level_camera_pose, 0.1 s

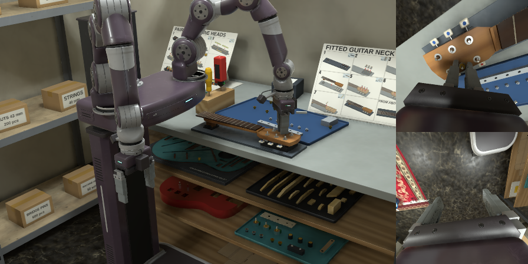R -203 681 1225, 0 100 0, 64 0 77, 94. L 273 702 1665, 1 100 0, -20 0 98, 19. Base. Camera 767, -2 39 92, 100 5 0
R449670556500600500564500577094 L568675666501600500480500598019 B500500500

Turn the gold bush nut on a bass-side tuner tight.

L568675667500600501479500598019
